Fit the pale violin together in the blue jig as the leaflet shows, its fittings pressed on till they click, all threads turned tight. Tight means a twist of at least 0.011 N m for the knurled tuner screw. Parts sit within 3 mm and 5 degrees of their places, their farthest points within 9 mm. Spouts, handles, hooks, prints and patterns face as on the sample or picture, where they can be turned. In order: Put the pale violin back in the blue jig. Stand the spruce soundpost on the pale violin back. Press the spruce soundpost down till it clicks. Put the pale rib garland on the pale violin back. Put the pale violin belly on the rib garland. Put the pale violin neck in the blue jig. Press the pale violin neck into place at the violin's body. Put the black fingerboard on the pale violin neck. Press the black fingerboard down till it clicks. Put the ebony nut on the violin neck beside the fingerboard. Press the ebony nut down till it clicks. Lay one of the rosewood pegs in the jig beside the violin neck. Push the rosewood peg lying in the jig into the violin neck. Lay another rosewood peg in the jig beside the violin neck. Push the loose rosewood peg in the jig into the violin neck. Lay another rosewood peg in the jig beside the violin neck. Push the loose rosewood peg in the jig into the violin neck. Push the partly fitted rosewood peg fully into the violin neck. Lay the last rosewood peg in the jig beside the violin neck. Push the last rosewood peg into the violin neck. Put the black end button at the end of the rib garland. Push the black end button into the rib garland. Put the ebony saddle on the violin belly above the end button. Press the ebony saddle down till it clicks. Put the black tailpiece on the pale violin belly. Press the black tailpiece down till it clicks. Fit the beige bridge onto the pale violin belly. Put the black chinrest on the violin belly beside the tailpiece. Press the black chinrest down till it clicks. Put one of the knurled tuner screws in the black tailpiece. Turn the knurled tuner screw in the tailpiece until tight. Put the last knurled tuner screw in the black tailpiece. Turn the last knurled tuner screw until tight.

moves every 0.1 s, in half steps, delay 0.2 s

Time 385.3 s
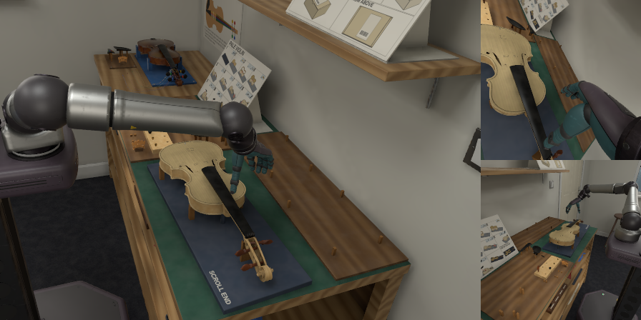C531 R513647467500600500546500589096t515488623i521606624m504606625r487607622l472604602e419583419

Ri501500500r500493501l500499501
Rm501500500r500461496l501485506
Ri502500500m502500500r502437470l505449500
Rm502500500r503448449l507437473
Rr502477455l505458454
Rl502486462
Rr500500494l500501484
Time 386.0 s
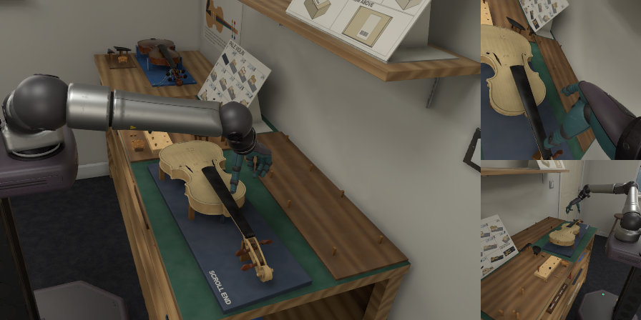C531 R513647467500600500546500589096t515488623i523604625m506606625r490540582l478542589e419583419

Rr500500498l500500495
R498500499500506500500t500511501i500488500m500488500r500500496l501500497
R502500494499516502500
R506502489499528504500t500514501i500489500m500488500
R508504486499538504500t500512500i501489500m500488500e489480507
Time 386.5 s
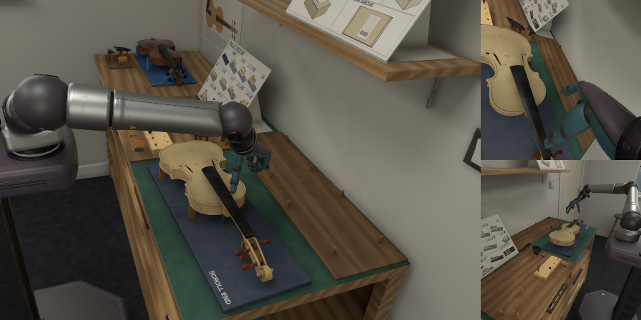C531 R513647467500600500547500588088t515494624i523596626m506599625r490540567l479539560e418583419

R511506483499544504500t500512500i500488500m500488500
R512506482499548504500t500512500i500489500m500488500
R513504480499550504500t500511500i500488500m500488500
R513504480498550506500t500510500i500488500m500488500
R512506482498550506500t500509500i500489500m500488500
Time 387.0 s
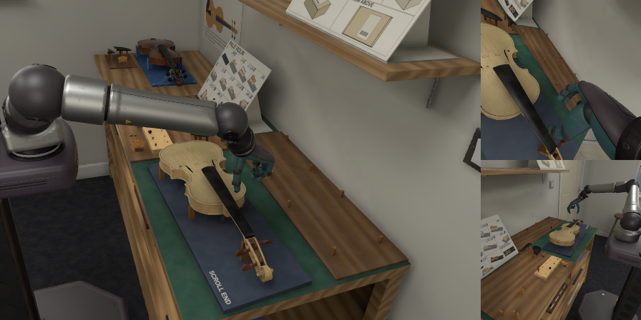C531 R516648463496600500569503572051t515513625i523579626m506580625r490540566l479539560e416577422

R512506482498550506500t500510500i500494500m500495500
R512504482499550504500t500503500i500497500m500495500
R513504480499550504500t500504500
R513504480499550504500t500504499i500497499m500497499
R513504480496550505500t501514496i499492498m500493497r500501498l500501498
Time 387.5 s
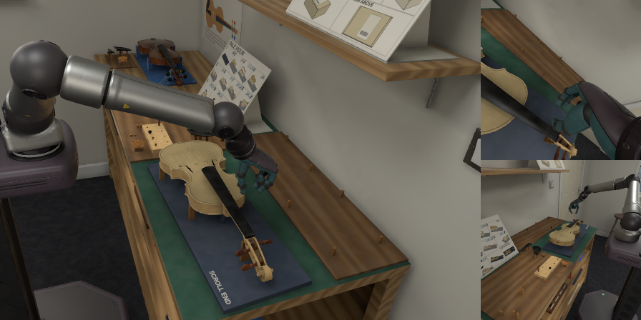C531 R518650459492600501589507545026t515525625i524566626m506567626r490540566l479539560e417568429

R512504479496550505500t500501500i501500500m501500500r500501500l500501500
R512504479496550505500i500503501m500502501l500500501
R512506479498550506500r500500501e520472552
R513506480498550506500e523478552
R513504480498550506500
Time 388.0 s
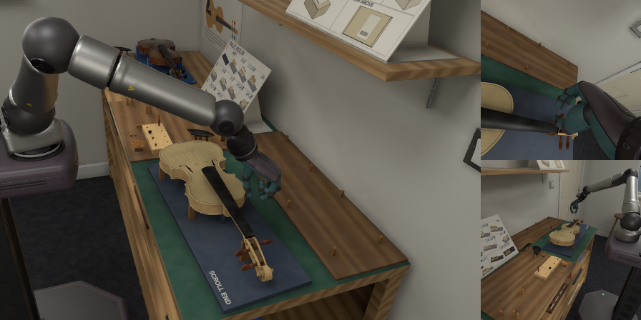C531 R521651455489599503599511511020t515529624i524565625m506565625r490541566l479539560e420561440

R513504480499550504500
R512504479499550504500
R512504479496550505500
R512504479496550505500
R513504480498550506500
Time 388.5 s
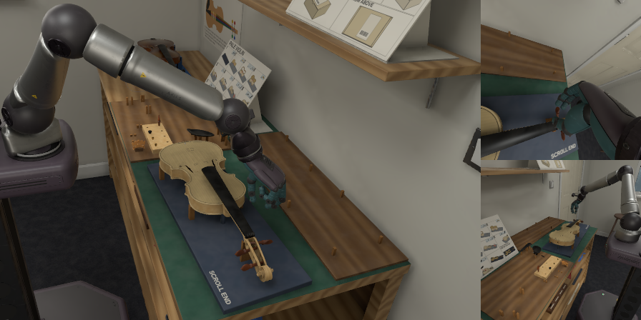C531 R524653452487599507597514481022t515528624i523565626m506565625r490540566l479539560e424558448

R513506480498550506500
R512506479498550506500
R512506479498550506500
R512506479498550506500
R513504480498550506500
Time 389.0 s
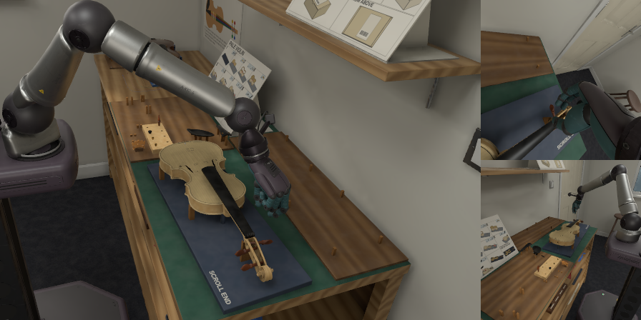C531 R527654447485598511582518446022t515528624i523565626m506565625r490540566l479539560e432559459

R513506480498550506500e535526523
R511506480498550506500e538530520
R512506479496550505500e537534517
R511510480498550506500
R511518480498550506500
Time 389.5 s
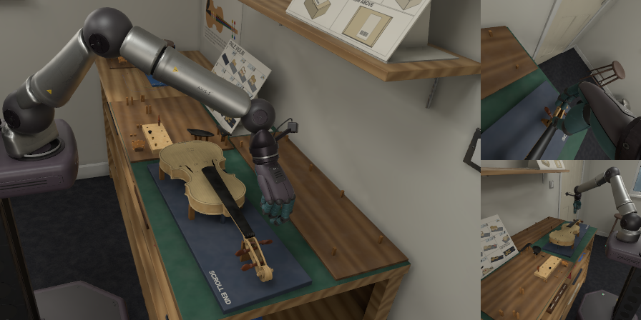C531 R530656443486598515558521421022t515528624i523565626m506565625r490540566l479539560e439564464

R507532488498544506500
R501554496497536503500
R496562505499524502500
R492558507
R492542507
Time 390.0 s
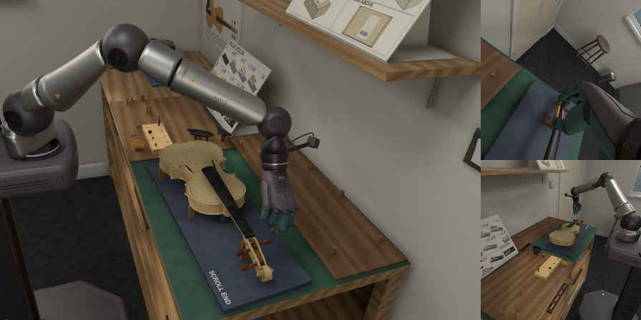C531 R532662440487598518530521407022t515528624i523565626m506565625r490540566l479539560e446572467

hold
R496510502
hold
hold
hold
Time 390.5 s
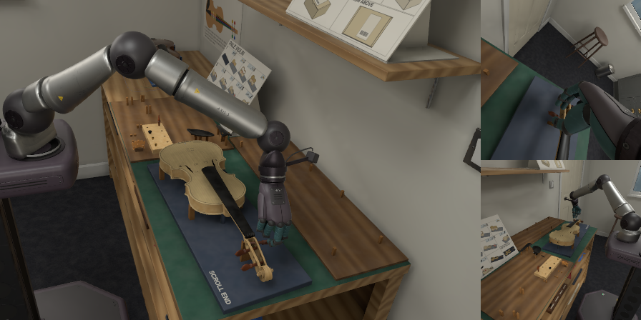C531 R531669441488598518527521406022t515528624i523565626m506565625r490540566l479539560e448574467

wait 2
R496508502
R495518503500502500500
R493526505
R493528505502502501500t500501500i500499500
R493526505t501507499i500497499m500498499r500500499l500500499
R493522505t500501500i500499500m501500500l501500500
